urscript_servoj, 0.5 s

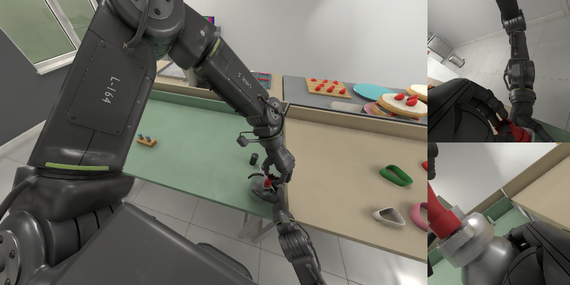R joints -11 27 -34 119 -16 -16 114, 421 -17 881, 33 92 -20, 94 -34 1, 66, tips 13 0 104, 18 78 105, 4 79 106, -10 79 102, -21 76 91. L joints 129 10 -140 107 2 34 87, 392 -29 1004, 0 0 -100, 39 92 0, 17, tips 13 -24 104, 20 -54 104, 4 -53 104, -8 -35 48, -18 -34 44. Torso joints 731. Base. Head 27 48. Camera 122 35 1399, 59 30 -75, 45 -89 0
servoj([-0.1833, 0.4644, -0.5886, 2.0760, -0.2801, -0.2736, 1.9966]) # right
rq_move(46) # right
set_thumb([0.013, 0.000, 0.104]) # right
set_index([0.018, 0.078, 0.105]) # right
set_middle([0.004, 0.079, 0.106]) # right
set_ring([-0.010, 0.079, 0.102]) # right
set_little([-0.021, 0.076, 0.091]) # right
servoj([2.2580, 0.1806, -2.4438, 1.8735, 0.0329, 0.5881, 1.5222]) # left
rq_move(200) # left
set_thumb([0.013, -0.024, 0.104]) # left
set_index([0.020, -0.054, 0.104]) # left
set_middle([0.004, -0.053, 0.104]) # left
set_ring([-0.008, -0.035, 0.048]) # left
set_little([-0.018, -0.034, 0.044]) # left
set_torso([0.731])
set_base([0.000, 0.000, 0.0000])
set_head([0.4640, 0.8421])

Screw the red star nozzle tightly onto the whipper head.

servoj([-0.1832, 0.4599, -0.5901, 2.0662, -0.2795, -0.2745, 1.9972]) # right
rq_move(93) # right
set_thumb([0.011, 0.051, 0.091]) # right
set_index([0.017, 0.050, 0.103]) # right
set_middle([0.003, 0.064, 0.104]) # right
set_ring([-0.010, 0.071, 0.102]) # right
set_little([-0.021, 0.075, 0.092]) # right
servoj([2.4910, 0.0380, -2.4916, 2.2509, 0.5158, -0.2966, 2.1754]) # left
rq_move(178) # left
set_thumb([0.013, -0.021, 0.104]) # left
set_index([0.020, -0.058, 0.104]) # left
set_middle([0.005, -0.058, 0.104]) # left
set_little([-0.018, -0.034, 0.043]) # left
set_base([0.000, 0.000, -0.0001])
